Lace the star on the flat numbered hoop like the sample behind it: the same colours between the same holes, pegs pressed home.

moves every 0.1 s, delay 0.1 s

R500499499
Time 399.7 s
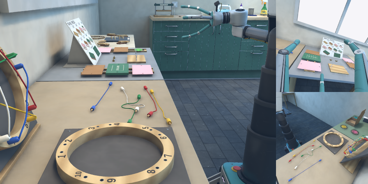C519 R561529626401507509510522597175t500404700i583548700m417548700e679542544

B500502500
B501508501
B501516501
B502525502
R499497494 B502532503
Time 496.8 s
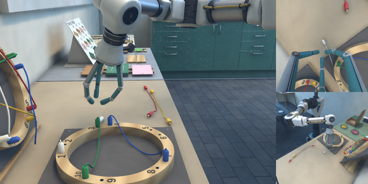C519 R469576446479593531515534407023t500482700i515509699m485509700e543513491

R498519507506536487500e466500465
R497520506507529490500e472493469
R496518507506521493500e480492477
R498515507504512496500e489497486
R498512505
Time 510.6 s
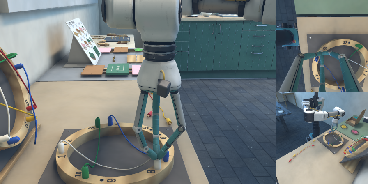C519 R511579376500600500412500547000t500495700i505504701m495504701e521501463

Rt500489500i509505499m491504499
Rt500494500
Ri503501500
hold
R501500499
R501505499
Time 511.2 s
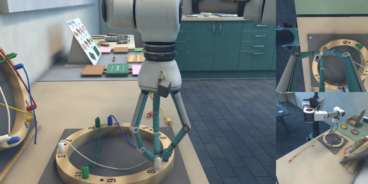C519 R511579376500600500412500547019t500484699i514508700m486508700e521501463

R501510499
R501511499
R501508499
R501504499
hold
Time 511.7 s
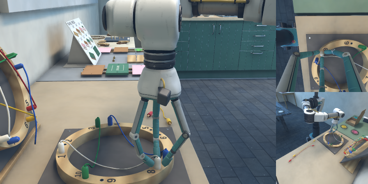C519 R511583376500600500412500547019t500484699i514508700m486508700e521503463

R501500499
Rt500502500i497499500m503498500
Ri497499499m503498499
Rt500503499i496498498m504498498
Rt500503500i498499500m502499500
Rt500502499i497498499m504498499
hold
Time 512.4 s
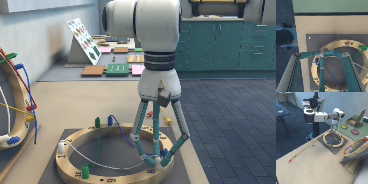C519 R511583376500600500412500547013t500488699i511507699m489506699e521503463

Rt500502499i497498499
R501497499t500502500
R501494499
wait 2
Rm503497499
hold
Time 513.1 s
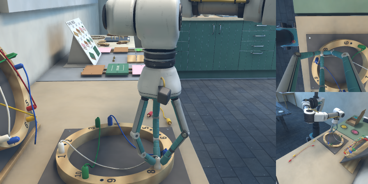C519 R511582376500600500412500547012t500488699i510506699m489506699e521503463

hold
Re501491501
Re501478499
Re502466498
Re503462496
Re504461495
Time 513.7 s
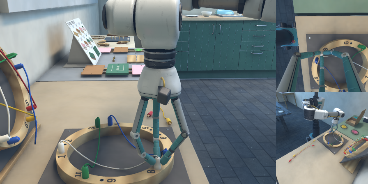C519 R511582376500600500412500547011t500488699i510506699m489506699e521496462

Re505461493
Re505462490
R501498499m503498499e506462489
R501491500t500501500i499499500m502499500
R502480502500500501500t500499500i501500500m499500500
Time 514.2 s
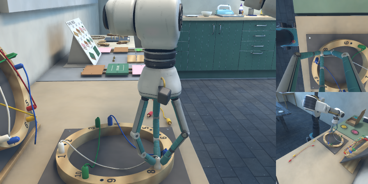C519 R511582375500600500412500547011t500488699i510506699m489506699e523478457

R507468513500505505500t500499500i501501500m499501500
R512459527500512511500t500495500i505503500m495503500
R517461542499518516500t500495500
R519470552497523520500m497502500
R517482560495525521500e555489560
